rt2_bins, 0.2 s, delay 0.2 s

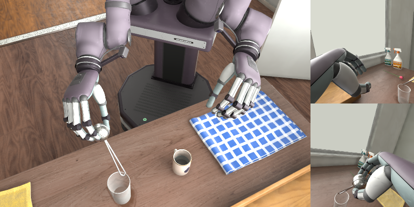R 761 51 244, 47 44 -76, 87 -7 50, 38, tips 15 13 140, 21 65 141, 4 66 141, -12 59 136, -27 61 121. L 623 297 280, 65 -36 -67, -75 -45 -49, 31, tips 15 -19 140, 21 -65 140, 4 -65 141, -12 -66 136, -27 -69 121. Camera 1062 298 807, -59 -21 -78, -33 94 0

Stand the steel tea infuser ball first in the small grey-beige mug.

0 123 133 128 156 132 132 204 128 130 128 128 127 127 129 127 128 128 128 128 128 128 128 136 122 126 137 126 116 183 128 128 128 128 128 128 128 128 128 128 128 128 128 128 128
